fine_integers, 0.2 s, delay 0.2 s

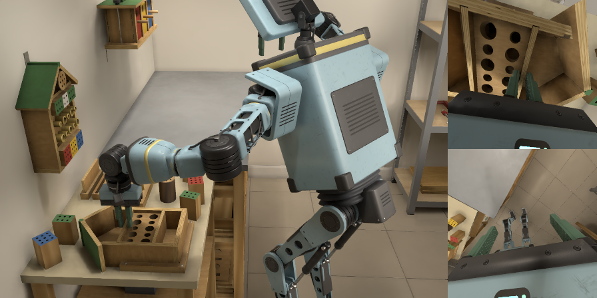R 399 -165 1174, 0 0 -100, 0 -100 0, 110. L 185 702 863, -2 -1 -100, 73 68 -2, 15. Base. Camera -837 1251 1665, 66 -61 -45, -68 -73 -1
39931,-16519,117438,-31409,3,-12,11000,18528,70231,86297,-12415,-28672,229,1489,0,0,0

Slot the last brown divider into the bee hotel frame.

39884,-16566,117435,-31402,2,-19,11000,18437,70185,87056,-12415,-28657,268,1489,0,-1,1
